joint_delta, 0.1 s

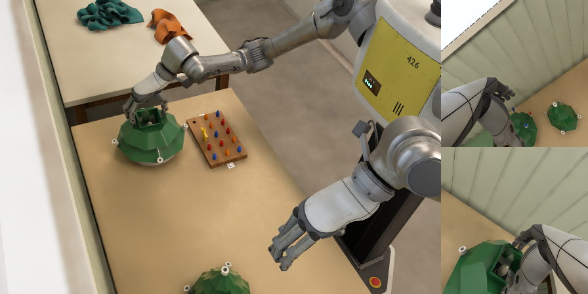R joints 20 37 -12 109 25 -82 31, 651 -372 150, 2 0 -100, 100 -7 2, 84, tips 10 0 134, 26 101 136, 7 101 135, -11 44 70. L joints 76 87 -52 113 -98 77 -133, 563 300 441, 0 0 -100, -100 0 0, 104, tips 9 10 133, 25 -112 135, 6 -113 135, -11 -113 131. Torso joints 801. Base. Camera 875 543 1059, -31 -59 -75, -91 41 6

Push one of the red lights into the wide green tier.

R507505504508508486502499t500501500i500499500m500500500r500499501 B500500500
